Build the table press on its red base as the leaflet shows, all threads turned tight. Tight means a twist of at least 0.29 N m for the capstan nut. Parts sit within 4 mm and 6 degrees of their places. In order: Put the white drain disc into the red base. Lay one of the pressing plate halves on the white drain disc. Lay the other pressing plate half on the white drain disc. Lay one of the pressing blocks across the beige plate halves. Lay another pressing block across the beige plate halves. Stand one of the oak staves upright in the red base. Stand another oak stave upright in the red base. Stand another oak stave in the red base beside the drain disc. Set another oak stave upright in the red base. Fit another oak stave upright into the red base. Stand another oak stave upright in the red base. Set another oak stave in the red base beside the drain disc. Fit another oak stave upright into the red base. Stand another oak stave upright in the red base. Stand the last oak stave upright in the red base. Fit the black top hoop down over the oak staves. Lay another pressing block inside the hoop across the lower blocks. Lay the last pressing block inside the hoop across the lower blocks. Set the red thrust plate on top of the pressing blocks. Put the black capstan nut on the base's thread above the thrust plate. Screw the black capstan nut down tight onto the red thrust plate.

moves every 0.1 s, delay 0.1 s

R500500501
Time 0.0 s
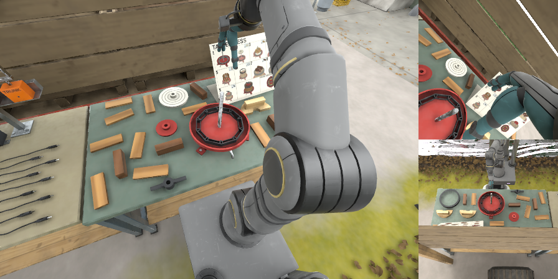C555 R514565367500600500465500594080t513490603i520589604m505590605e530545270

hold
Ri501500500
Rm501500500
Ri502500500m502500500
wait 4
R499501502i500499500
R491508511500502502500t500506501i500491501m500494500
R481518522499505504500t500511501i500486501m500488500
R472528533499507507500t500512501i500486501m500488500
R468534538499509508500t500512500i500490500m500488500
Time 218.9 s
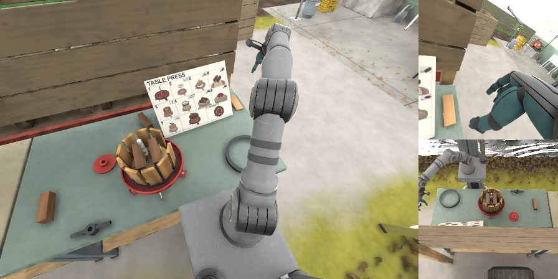C555 R552608424475596512543500590034t513507605i513572606m505536562e534563317

R494526514502510503500
R492540519503515505500
R492549518503517505500
R493554515504519505500
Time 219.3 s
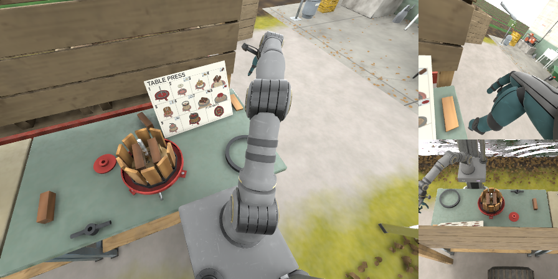C555 R550616428473595517553500585038t513504605i512574606m505536562e532565321

R495556512504519505500
R496558509505519505500
R497558506505519504500
R497558504505519504500
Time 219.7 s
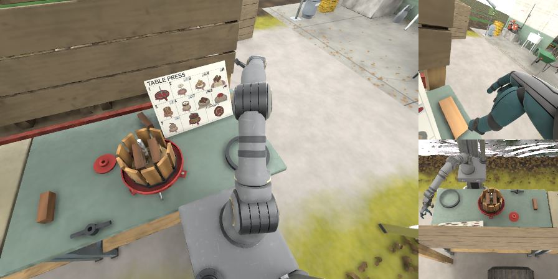C555 R548637433472592528571500570038t513504605i512574606m505536562e526573327

R497558503505519503500
R498558503506519503500
R498556502506519503500
R498548501506517502500
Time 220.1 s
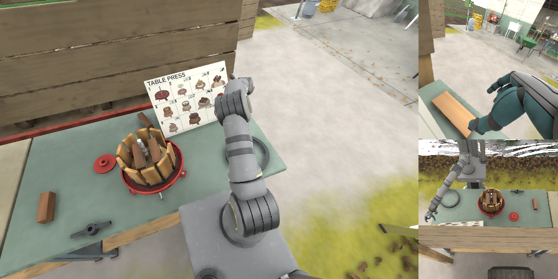C556 R547658435476588540586500551038t513504605i512574606m505536562e516585333

R499538500505513501500
R499522500503507501500
R500510499
R500502500500501500500
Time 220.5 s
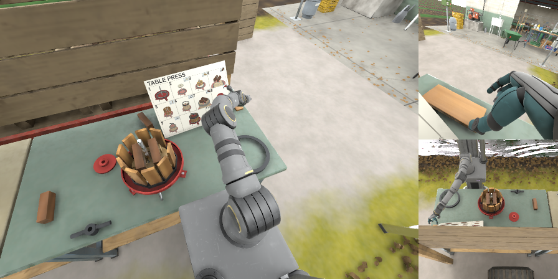C556 R547673435482585549593500536038t513504605i512574606m505536562e508599335

hold
hold
R501508499
R501517499
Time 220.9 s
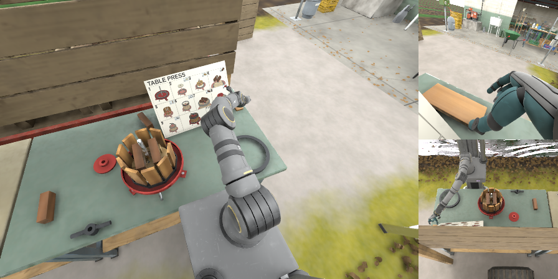C556 R547674436482585549594500535038t513504605i512574606m505536562e508600335

R501523499
R501523499
R501519499
R501514499
